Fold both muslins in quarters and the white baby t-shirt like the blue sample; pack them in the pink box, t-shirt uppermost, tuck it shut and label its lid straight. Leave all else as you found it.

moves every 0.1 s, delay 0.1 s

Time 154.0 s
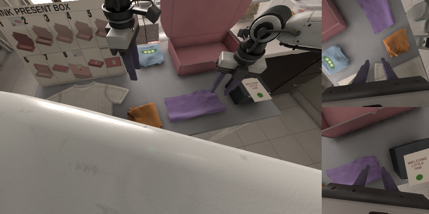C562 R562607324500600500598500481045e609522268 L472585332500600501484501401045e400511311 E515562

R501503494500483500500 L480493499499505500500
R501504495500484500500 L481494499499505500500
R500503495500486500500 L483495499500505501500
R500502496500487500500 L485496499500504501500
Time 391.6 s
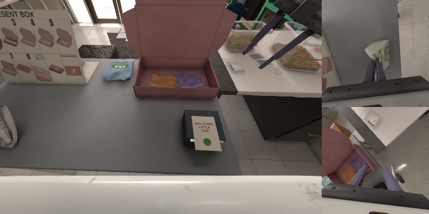C555 R576559340486597519559524423060e622526270 L350578305500600498495498400006e360534235 E500555

L514476501503495501500
L523480503503493502500
L532482505503492502500
L536486506502492501500
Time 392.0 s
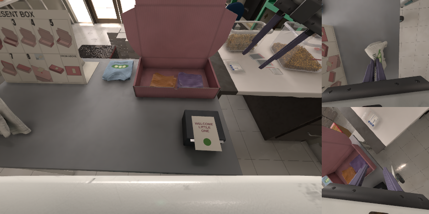C555 R576559340486597519559524423060e622526270 L360569306497600503505503400006e360533235 E500555

L537490507502491501500
L536494508502489500500
L535496508501488498500
L534498508500488497500
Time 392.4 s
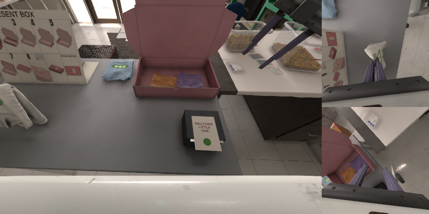C555 R576559340486597519559524423060e622526270 L376565309496600505521506402006e360532240 E500555

L535499509500488498500
L536498509501488498500e504493516
L536498510501488498500e504492516
L535498510501487497500
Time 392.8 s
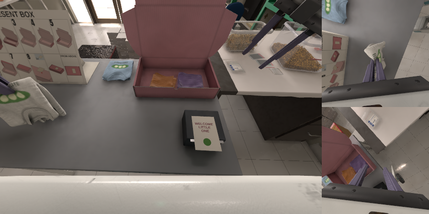C555 R576559340486597519559524423060e622526270 L392565313498600506538506408006e362529248 E500555

L535499511500487497500
L534498511500488498500
L534498511501488498500
L534497511501488497500
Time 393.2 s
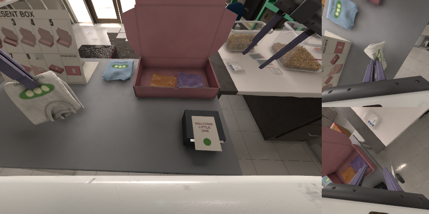C555 R576559340486597519559524423060e622526270 L407564317500600506555505417006e365526258 E500555

L533496512500488497500
L531493514500488496500
L531490515500488496500e513489521
L530488515500488496500
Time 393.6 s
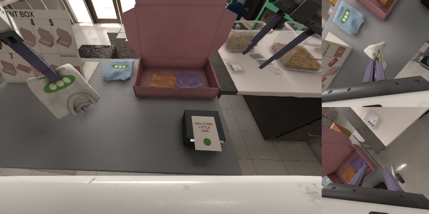C555 R576559340486597519559524423060e622526270 L422561323504600506569502428006e371523268 E500555

L530486516499488495500
L530485517499488495500
L530486517500488496500
L530487517500488496500
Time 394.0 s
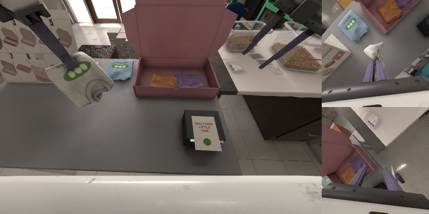C555 R576559340486597519559524423060e622526270 L435555330509599506581496442006e379518278 E500555

L530489517500489495500
L530492516500489495500
L530495516500489496500
L531497516500491496500
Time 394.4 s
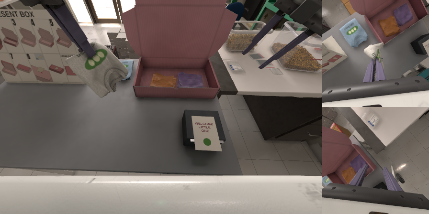C555 R576559340486597519559524423060e622526270 L448551337515599507589490457006e388515286 E500555

L532499516500494495500
L532500517500495495500e520494513
L532500517499494496500e522495513
L533499516499494496500e524496514
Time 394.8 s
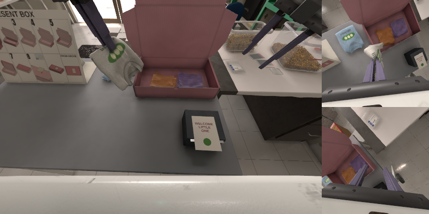C555 R576559340486597519559524423060e622526270 L463551344520598507592483465006e398513292 E500555

L533499517500494495500e523499513
L533499516500494495500e523499512
L533499516500494495500
L533500515500494495500
